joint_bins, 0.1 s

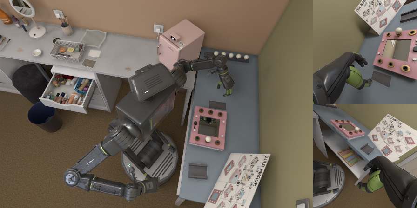R joints -40 56 21 135 86 -62 -25, 236 -243 119, -18 20 -96, 65 76 3, 26, tips 15 18 124, 15 75 126, 6 43 74, -10 40 66, -21 39 59. L joints -29 42 63 126 77 -96 -21, 254 473 216, -3 3 -100, -97 26 4, 49, tips 15 -15 125, 24 -78 125, 6 -79 125, -10 -40 66, -21 -39 60. Torso joints 442. Base. Camera 406 -414 1441, -31 38 -87, 78 62 0

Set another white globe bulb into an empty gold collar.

128 128 128 128 128 128 128 70 128 128 128 128 128 128 128 128 128 128 128 128 128 128 128 126 121 138 123 120 130 128 130 128 128 128 128 128 128 128 128 128 128 128 128 128 128 128 128 128 128 128
